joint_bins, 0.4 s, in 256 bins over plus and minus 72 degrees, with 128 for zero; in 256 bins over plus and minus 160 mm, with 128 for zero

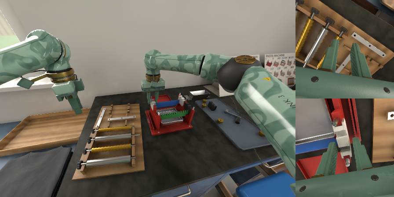R joints 115 19 -107 65 145 -107 77, 591 -138 1031, -5 0 -100, -1 100 0, 28. L joints 109 35 -81 88 150 -134 31, 518 183 1096, -4 0 -100, 97 26 -4, 22. Torso joints 294. Base. Head -12 34. Camera 171 -19 1348, 81 -18 -57, -21 -98 0

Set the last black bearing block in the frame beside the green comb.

130 128 128 127 131 125 129 66 128 128 128 128 128 128 128 51 128 128 128 128 128 128
